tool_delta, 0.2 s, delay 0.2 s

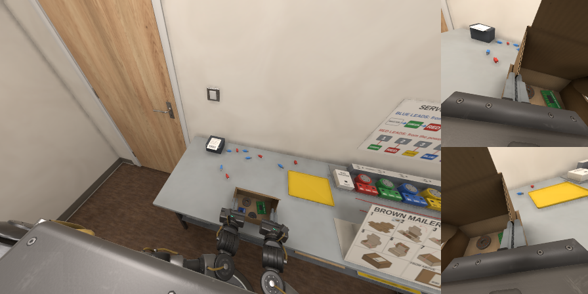R 259 733 275, 32 27 91, 94 1 -33, 2. L 76 733 331, 23 26 94, 97 -1 -23, 2. Base. Camera 1641, 0 71 70, 100 0 0

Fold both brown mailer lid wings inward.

R496499499500500499498 L495500500500499502498 B500500500
